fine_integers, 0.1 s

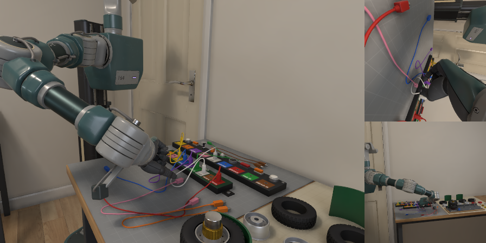R 504 -250 36, 39 69 -61, -87 49 0, 7, tips 15 31 124, 15 62 125, 6 44 75, -10 40 66, -22 39 60. Base. Camera 810 -708 293, -50 84 -21, 86 52 3
50370,-24979,3581,-11556,19777,5653,675,1518,3122,12409,1543,6235,12538,650,4358,7454,-972,4006,6596,-2169,3919,5961,0,0,0

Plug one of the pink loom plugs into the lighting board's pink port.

50450,-24970,3613,-11731,19695,5760,673,1467,3131,12411,1529,6205,12535,646,4362,7467,-976,4025,6608,-2147,3923,5917,-1,-2,4
